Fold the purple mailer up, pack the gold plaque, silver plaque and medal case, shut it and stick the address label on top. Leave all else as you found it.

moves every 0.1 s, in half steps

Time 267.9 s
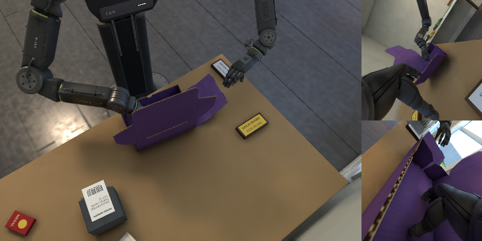C562 R473755381505598479599498512069t511498604i515578606m503580605r489581602l477581590e376704399 L554737421479588456580541545081t513511603i518413605m503410605r489410602l476412586e570673511

L498504498502502502500t500490501i500505500m500506500r500505500l500505503
L496508496502504504500t500485501i500510500m500512500r500511500l501509505
L494512496502506506500t500485501i500509500m500513500r500511500l501509504
L492512496504506506500t500488500i500506499m500512500r500511500l501510503
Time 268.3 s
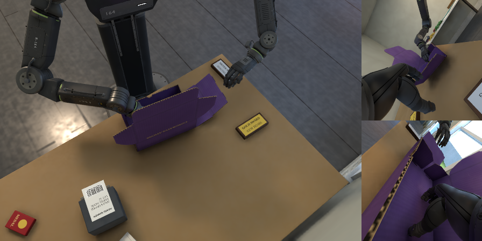C562 R473755381505598479599498512069t511498604i515578606m503580605r489581602l477581590e376704399 L553738421476587458580543543059t513495605i517424606m504423605r489421602l477421590e569674510

L492512496504506504500t500487500i500507499m500512500r500511500l500509502
L494510498504506504500t500494500i500510500m500512500r500511500l500508501
L494510496502506506500t500495500i500511500m500505500r500511500l500506500
L494512498502506506500t500497500i500505500m500505500r500505500l500505500
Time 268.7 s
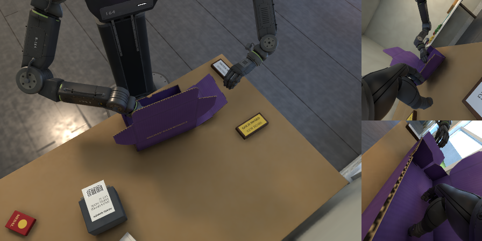C562 R473755381505598479599498512069t511498604i515578606m503580605r489581602l477581590e376704399 L552739420472587460580544541040t513487605i517434606m504434605r489434602l477431592e569678508

L494512496502506506500i500504500r500504500l500504500
L492512496504506504500t500494499i500504499l500503500
L492510496504506504500t500499500i500502500
L492512496504506506500t500494499i500504499m500502499
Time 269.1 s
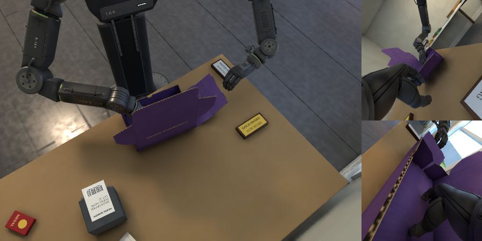C562 R473755381505598479599498512069t511498604i515578606m503580605r489581602l477581590e376704399 L550742420468587463580546539032t513482604i517439605m504437605r489437603l477435592e568681506

L494512498502506506500t500502500i500499500m500501500
L492512496502506506500
L479506491500504506500m500499501
L465502484500502506500
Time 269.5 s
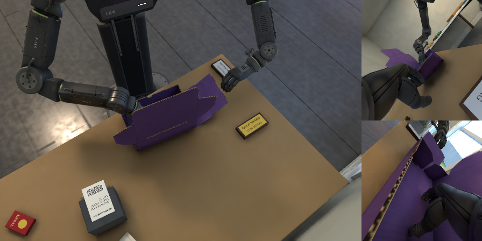C562 R473755381505598479599498512069t511498604i515578606m503580605r489581602l477581590e376704399 L548743419463586464579549536033t513484604i517438605m504438605r489437603l477435591e567684504

L455498479498500508500
L453496477498500508500
L453490477495500510500
L453482477495500510500
